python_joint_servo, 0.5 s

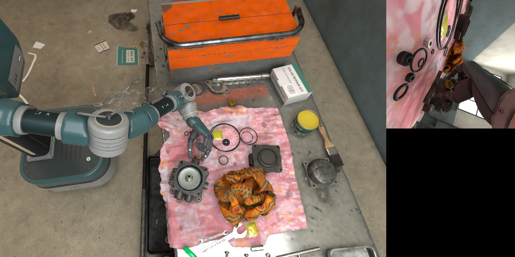R joints 80 17 -116 61 38 -104 55, 619 -264 54, -38 -83 -42, 91 -42 0, 17, tips 9 25 125, 21 68 126, 6 45 75, -10 41 67, -21 40 60. Torso joints 357. Camera 553 -514 862, 8 40 -91, 99 -15 2
arm.servo_j([1.391, 0.297, -2.024, 1.072, 0.662, -1.821, 0.965])
arm.gripper.move(0.017)
arm.move_thumb(0.009, 0.025, 0.125)
arm.move_index(0.021, 0.068, 0.126)
arm.move_middle(0.006, 0.045, 0.075)
arm.move_ring(-0.010, 0.041, 0.067)
arm.move_little(-0.021, 0.040, 0.060)
torso.move(0.357)

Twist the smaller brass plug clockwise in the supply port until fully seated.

arm.servo_j([1.391, 0.298, -2.024, 1.073, 0.661, -1.821, 0.965])
arm.gripper.move(0.000)
arm.move_thumb(0.006, 0.041, 0.124)
arm.move_index(0.026, 0.052, 0.123)
arm.move_middle(0.006, 0.045, 0.074)
